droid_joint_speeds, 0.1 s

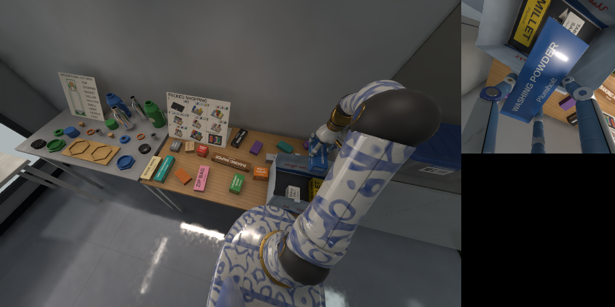R joints 7 28 -9 98 4 54 -106, 522 -112 265, 1 -1 -100, 1 100 -1, 72, tips 0 -48 154, 36 22 153, -36 22 154. Torso joints 574. Base. Camera 9 169 847, 55 14 -83, 26 -97 0

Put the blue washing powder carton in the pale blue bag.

[-0.33, -0.48, 0.05, 0.76, -0.14, -0.32, 0.35, 0.60, 0.000, 0.000, 0.000, 0.000, 0.000, 0.000, 0.000, 0.000, 0.000, 0.000, 0.000, 0.000, 0.00]
